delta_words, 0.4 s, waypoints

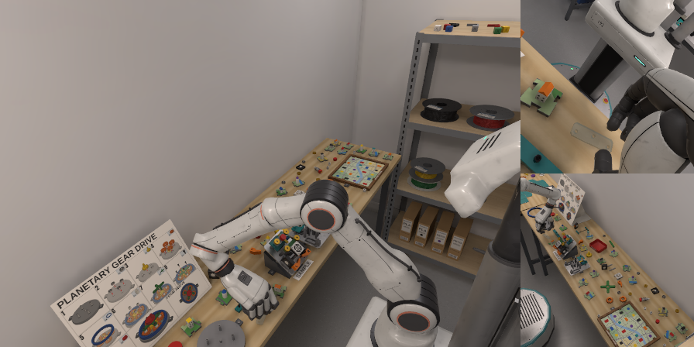R -88 967 684, 1 100 0, 90 -1 -43, 17, tips 24 39 155, 24 93 156, 8 62 105, -14 57 94, -30 55 85. Base. Camera 1004, -4 54 84, 100 8 0

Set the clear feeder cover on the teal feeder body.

R right 22 down 39 away 11 tipaway 0 close 1t500500500i500500500m500500500r500500500l501501500 B500500500
